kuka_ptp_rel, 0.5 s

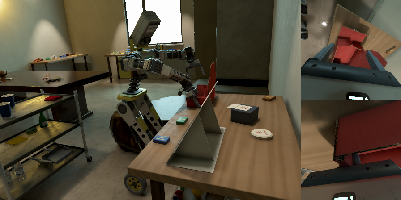R joints 92 29 -117 102 53 -58 88, 513 -104 20, 49 2 -87, -3 100 1, 9. L joints 78 55 -71 123 74 -88 -12, 429 181 162, 33 -11 -94, 93 23 30, 100. Torso joints 378. Base. Camera 872 -1548 537, -43 85 -30, 90 43 -8

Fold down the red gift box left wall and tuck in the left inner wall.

R: GRIP(8.3)
L: PTP_REL {A1 -4.93, A2 4.32, A3 5.86, A4 -6.86, A5 12.29, A6 4.64, A7 23.64}
